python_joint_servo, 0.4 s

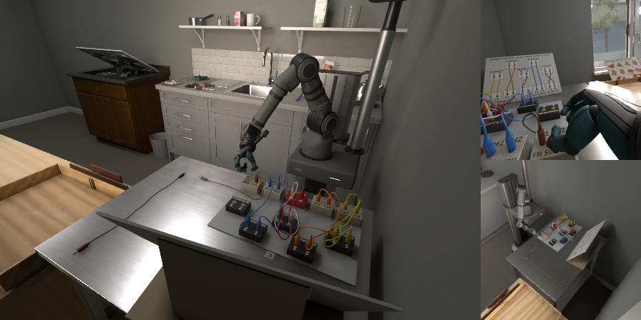R joints 34 24 -17 128 106 67 -89, 449 -157 171, 51 67 -54, 85 -48 20, 11, tips 14 22 90, 14 56 91, 6 37 62. Torso joints 549. Base. Camera 1101 144 621, -78 -40 -49, -47 88 1
arm.servo_j([0.585, 0.419, -0.296, 2.233, 1.858, 1.173, -1.560])
arm.gripper.move(0.011)
arm.move_thumb(0.014, 0.022, 0.090)
arm.move_index(0.014, 0.056, 0.091)
arm.move_middle(0.006, 0.037, 0.062)
torso.move(0.549)
base.move(0.000, 0.000, 0.000)

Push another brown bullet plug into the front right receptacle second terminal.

arm.gripper.move(0.012)
arm.move_index(0.014, 0.057, 0.091)
base.move(0.043, -0.048, 0.000)
